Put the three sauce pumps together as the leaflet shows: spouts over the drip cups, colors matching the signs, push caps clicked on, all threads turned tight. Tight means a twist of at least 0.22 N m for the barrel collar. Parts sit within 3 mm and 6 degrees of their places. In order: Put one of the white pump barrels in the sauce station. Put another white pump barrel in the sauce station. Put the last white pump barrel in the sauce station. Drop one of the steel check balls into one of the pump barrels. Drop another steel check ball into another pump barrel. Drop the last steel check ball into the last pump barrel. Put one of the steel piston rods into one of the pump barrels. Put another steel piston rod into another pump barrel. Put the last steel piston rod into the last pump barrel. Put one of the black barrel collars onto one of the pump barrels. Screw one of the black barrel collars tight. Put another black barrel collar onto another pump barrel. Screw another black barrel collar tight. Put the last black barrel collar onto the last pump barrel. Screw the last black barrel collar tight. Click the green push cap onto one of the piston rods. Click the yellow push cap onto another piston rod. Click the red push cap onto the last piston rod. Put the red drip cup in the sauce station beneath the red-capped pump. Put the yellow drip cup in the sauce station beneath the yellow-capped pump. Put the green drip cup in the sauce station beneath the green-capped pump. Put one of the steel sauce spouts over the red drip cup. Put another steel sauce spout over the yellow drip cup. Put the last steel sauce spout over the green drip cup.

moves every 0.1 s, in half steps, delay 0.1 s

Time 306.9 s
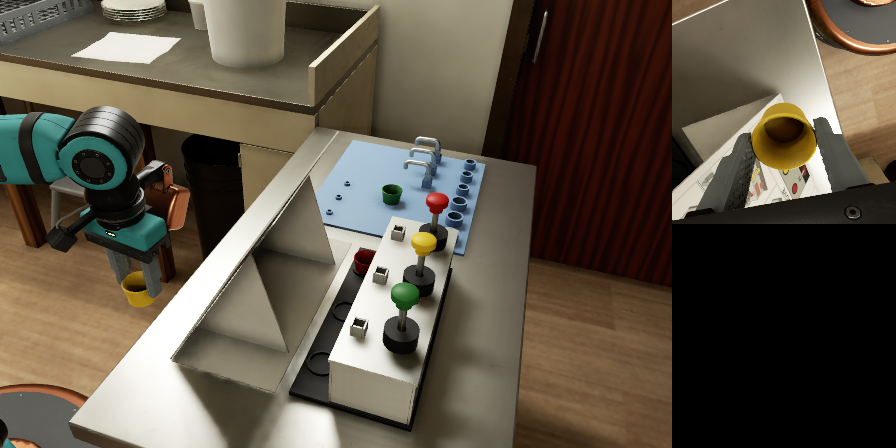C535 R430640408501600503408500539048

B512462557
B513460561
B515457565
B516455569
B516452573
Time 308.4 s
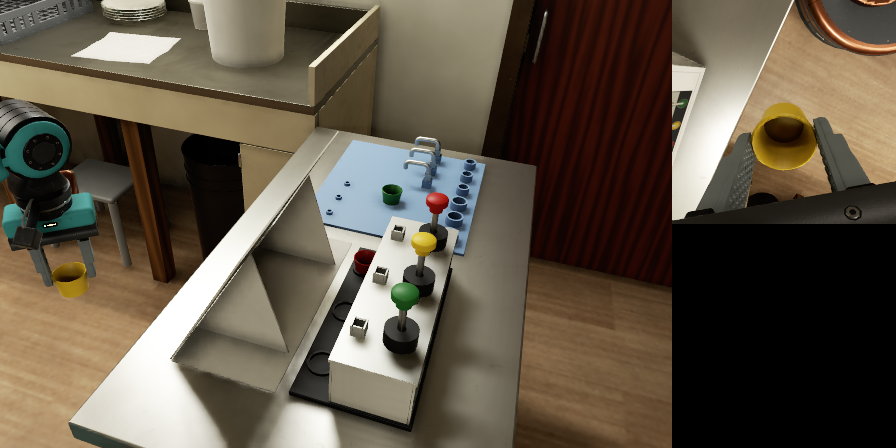C535 R402640410499600503411500455048

B520444586
B520444585
B520445584
B519446582
B518447580
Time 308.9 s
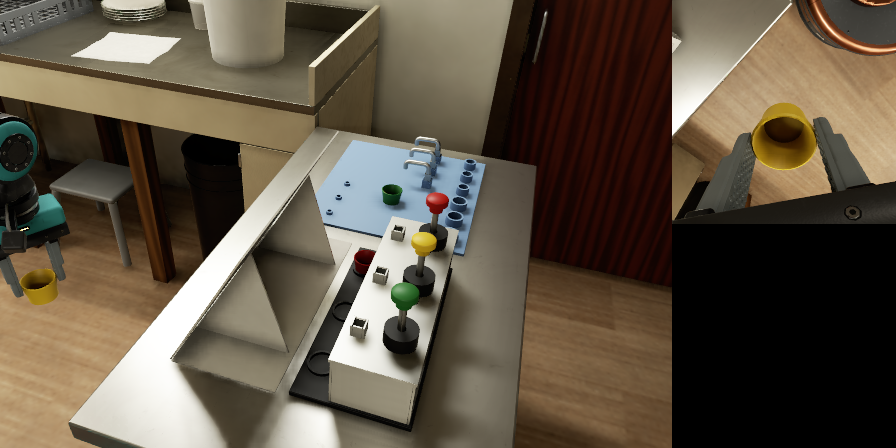C535 R394640406498600502427500432048

B517449577
B517451575
B516453572
B515455568
B514458564
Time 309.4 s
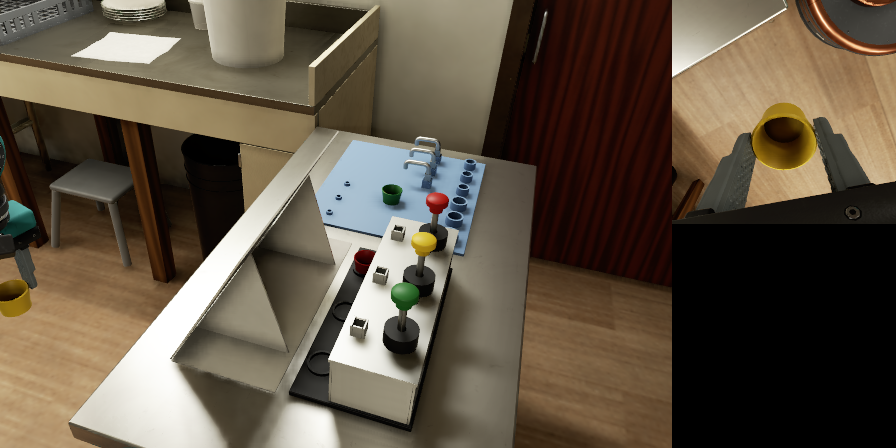C535 R387640399497600502448500414048

B514460561
B513463557
B511465552
B509469547
B508472542
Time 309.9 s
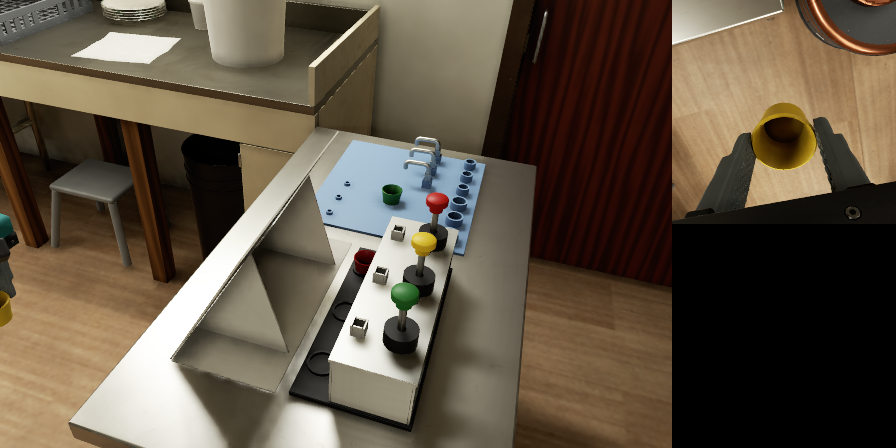C535 R383640393497600501467500406048

B508475537
B507479532
B505482527
B504486521
B503490515
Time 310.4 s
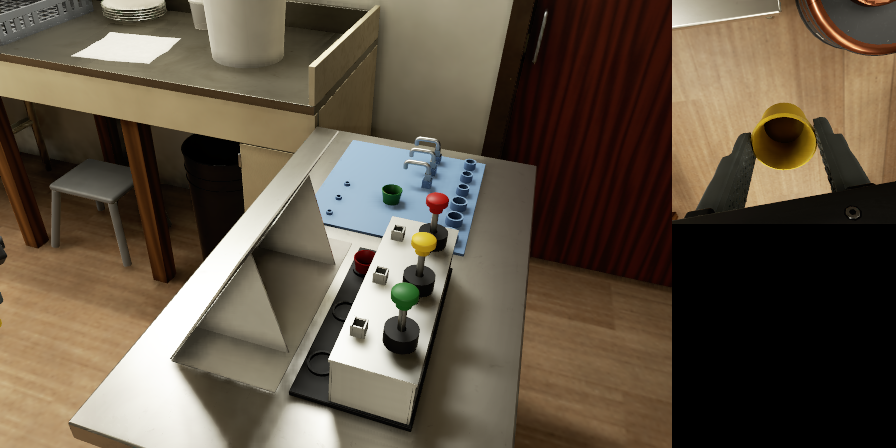C535 R382640390497600501478500402048

B502494510
hold
hold
hold
R515492503
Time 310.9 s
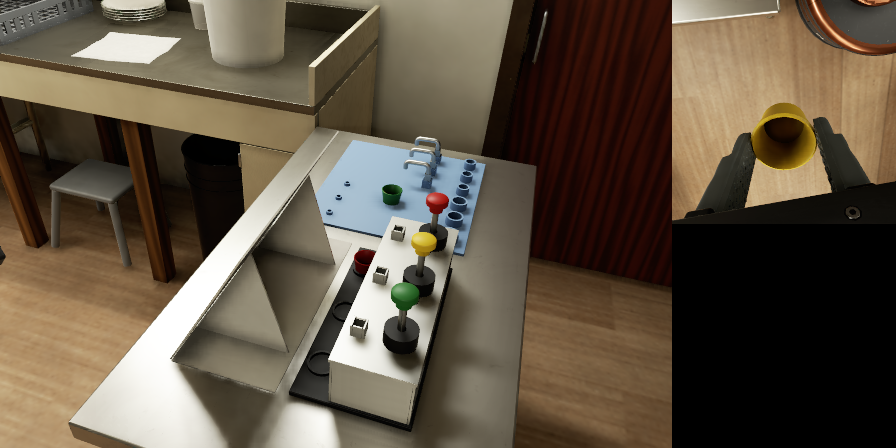C535 R381640389497600501480500402048

R534484507500500502500
R567470517501502506500
R593458524502504508500
R614450529502504508500
R623446531504504507500
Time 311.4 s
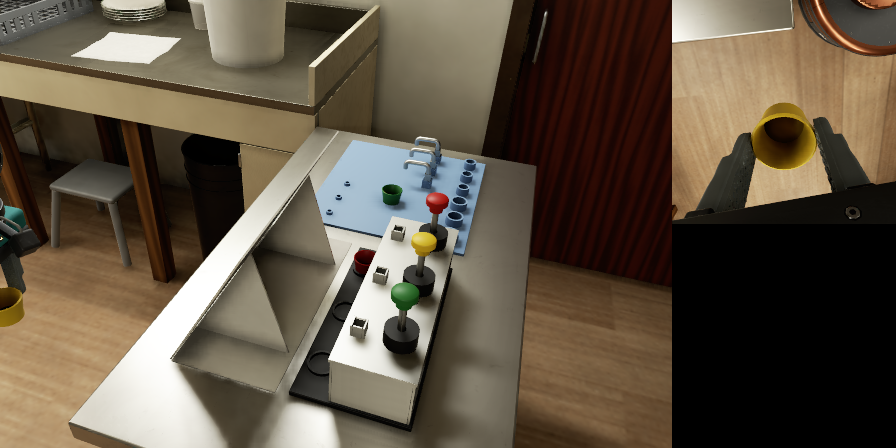C535 R395634393492600501478499402048

R626446531504504507500
R626444531504504507500
R629446532502504508500
R627446533502504508500
R627446533502504508500
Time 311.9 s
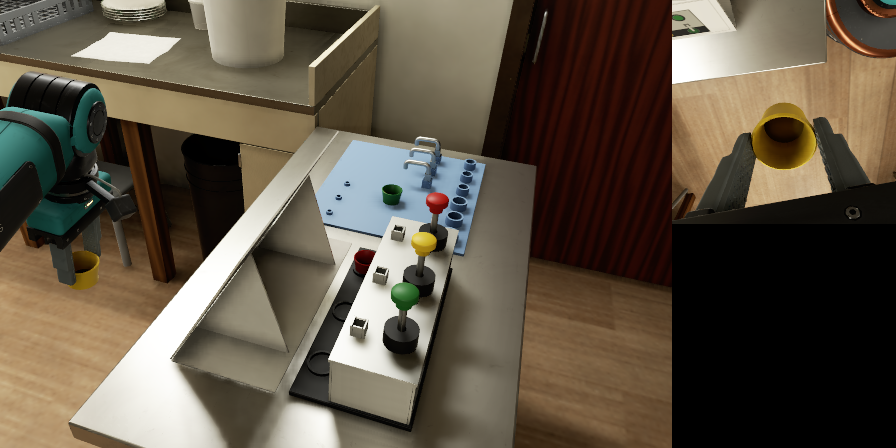C535 R422622401485599504476500403048

R628446532501504506500
R628446533501504506500
R628448532502504508500
R629448534502504508500
R629452533502506508500
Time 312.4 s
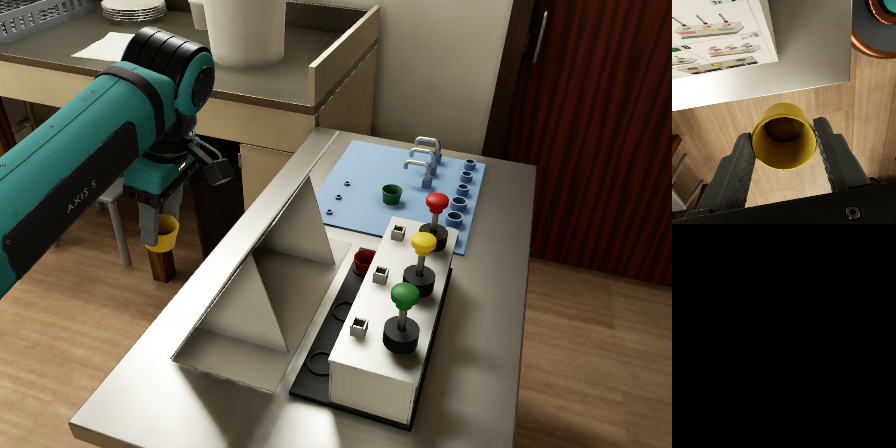C535 R452610409478597506473500404048

R632458533502506508500
R633468534502506508500
R634484535504506507500
R633504536502506508500
R628528539503506510500
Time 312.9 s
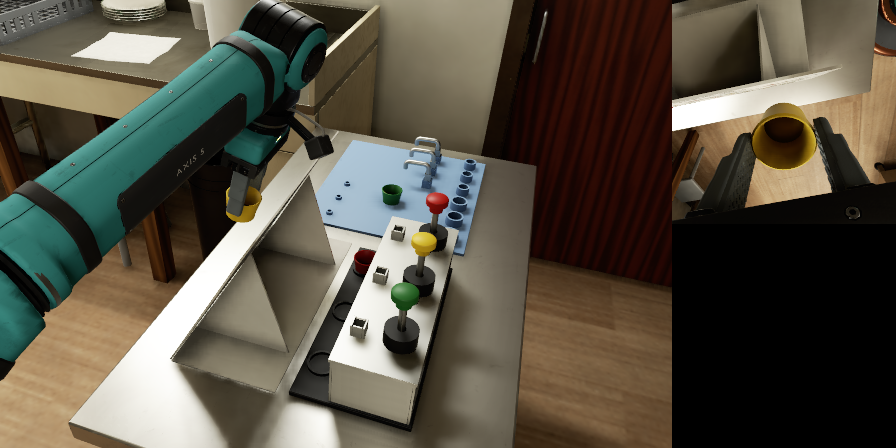C535 R477606416473596509469500405048

R619552541503504509500
R603574543503504508500
R587592544505504507500
R568608542504506505500
R551620537505506507500
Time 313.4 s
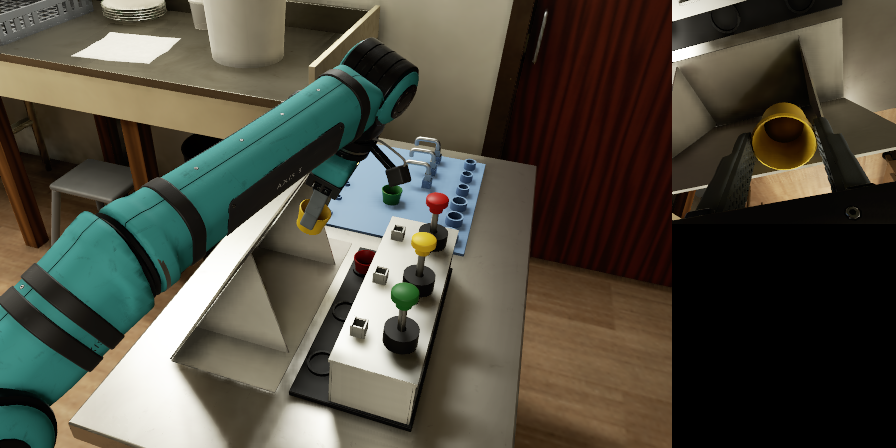C535 R499622425467594512466500406048

R534628530503506508500
R524634523502506506500
R514636520501508502500
R510634520500510494500
R512624523494512481500
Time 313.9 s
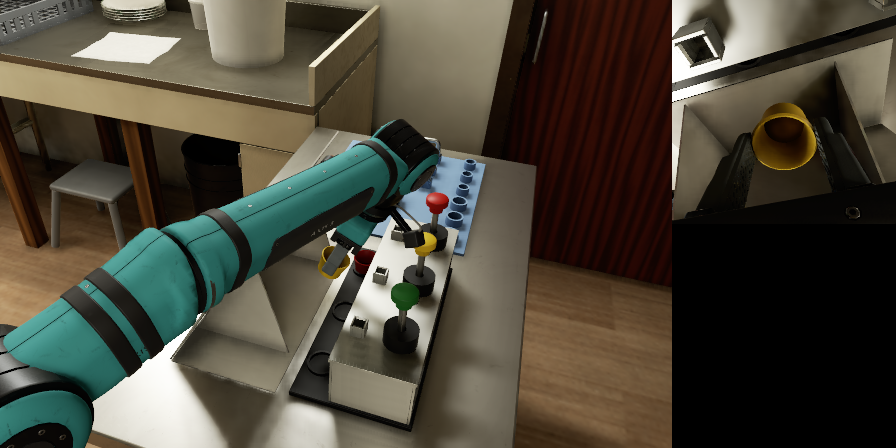C535 R505651431464592515461499408048

R515608526487512469500
R521584528482508460500
R525560526482502458500
R524538517484496463500
R519522511488492470500
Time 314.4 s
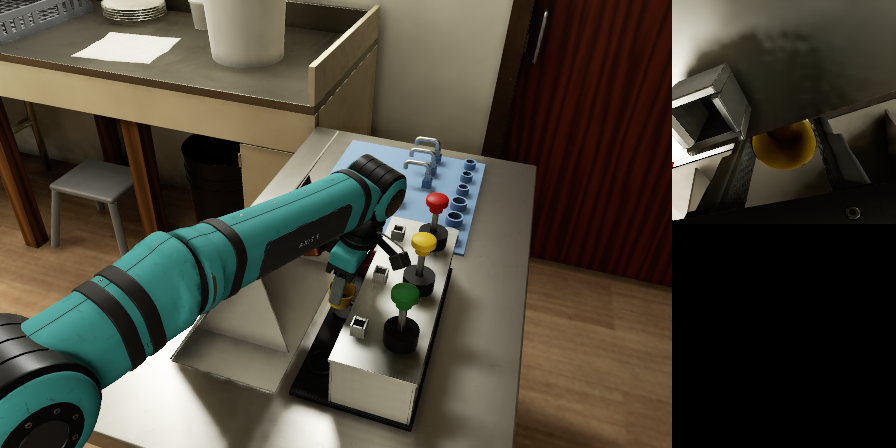C535 R510669436489599505457500410048

R510510506491494482500
hold
hold
hold
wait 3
R496498500
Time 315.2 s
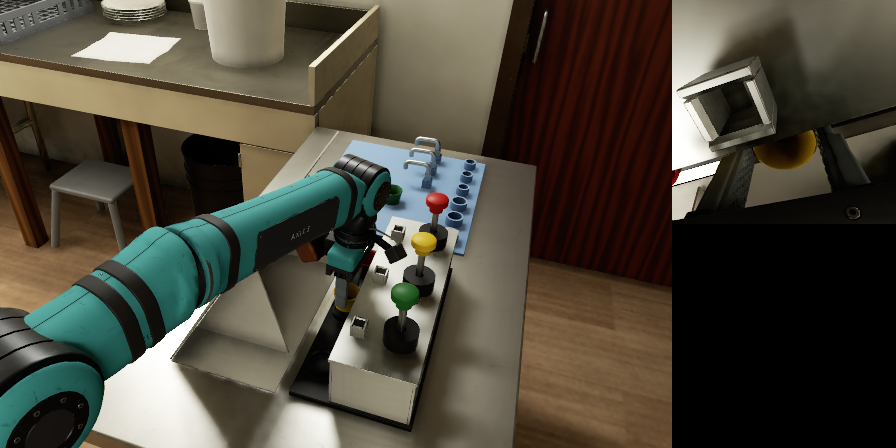C535 R511671437497600501459500409048

hold
hold
hold
R498506496
R498514496
R498518496
